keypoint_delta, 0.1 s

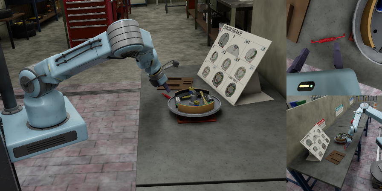R 73 521 1232, 44 87 23, 47 0 -88, 72. Base. Camera 580, -3 40 91, 100 7 0

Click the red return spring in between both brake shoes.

R503505500499500500499500500
